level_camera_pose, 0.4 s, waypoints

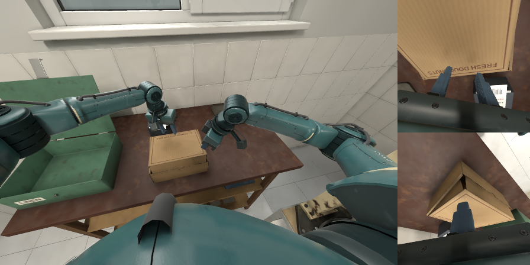R 23 397 326, -36 92 16, -41 0 -91, 0. L -134 420 430, 12 98 14, -97 9 21, 46. Base. Head -13 45. Camera 556, 0 71 71, 100 0 0
R506599331464592516459500409000 L466605358512598514403509521046 B500500500 E500500

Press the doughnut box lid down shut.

R510601354476597504482500402000 L467604348512599509413506550025
